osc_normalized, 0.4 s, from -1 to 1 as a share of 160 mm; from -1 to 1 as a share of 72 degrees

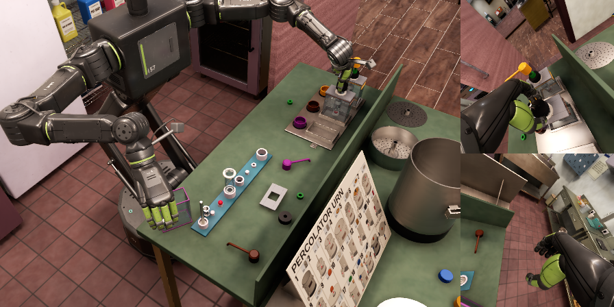R 541 -397 264, 1 0 -100, 93 -37 1, 50, tips 15 14 124, 21 79 125, 4 80 125, -12 80 122, -27 82 109. L 560 452 164, 0 1 -100, 22 -97 -1, 33, tips 15 -22 124, 24 -70 125, 6 -70 125, -10 -42 56, -22 -42 51. Base. Camera 1033 -721 1066, -45 52 -73, 76 65 -1

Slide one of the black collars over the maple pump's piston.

[0.000, 0.000, 0.000, 0.000, 0.000, 0.000, -0.05, 0.000, 0.000, 0.000, 0.000, 0.000, 0.000, 0.000, 0.000, 0.000, 0.000, 0.000, 0.000, 0.000, 0.000, 0.000, 0.000, -0.002, -0.011, 0.001, 0.002, -0.301, 0.63, 0.013, -0.044, -0.019, -0.003, 0.016, -0.007, 0.003, 0.017, -0.007, 0.003, -0.010, -0.004, 0.000, 0.000, 0.000, 0.000, 0.000, 0.000]
